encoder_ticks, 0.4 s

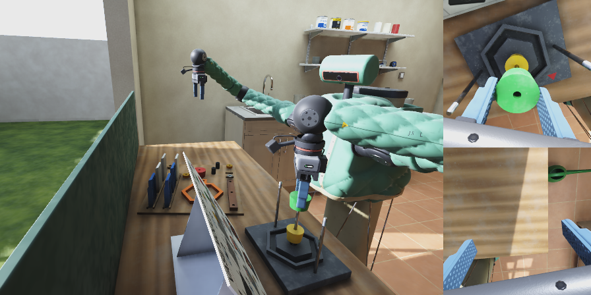R joints 132 80 -101 110 -72 116 -147, 568 -558 1174, 0 0 -100, 0 -100 0, 110. L joints 126 70 -111 124 107 -94 16, 592 369 1036, 0 0 -100, -59 -81 0, 51. Torso joints 530. Camera 991 786 1344, -37 -87 -32, -92 38 3
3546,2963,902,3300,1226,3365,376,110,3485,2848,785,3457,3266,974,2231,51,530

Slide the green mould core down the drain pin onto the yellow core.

3547,2962,902,3299,1226,3365,376,110,3460,2855,748,3474,3223,1021,2233,41,530
